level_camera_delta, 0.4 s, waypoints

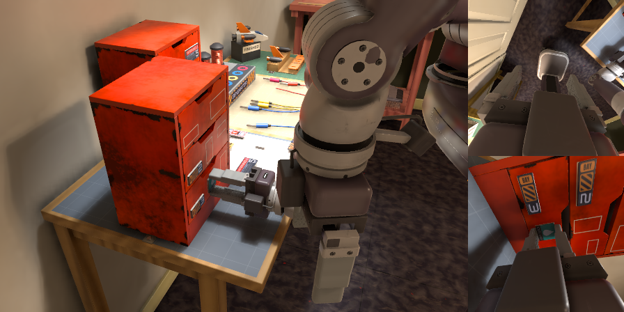R -41 506 645, -94 -1 35, 0 -100 -1, 35. L 87 320 287, 0 100 0, -6 0 100, 94. Base. Camera 591, 0 56 83, 100 1 0

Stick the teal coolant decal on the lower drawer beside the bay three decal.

R495500502500500500515 L499500501500500500500 B500500500
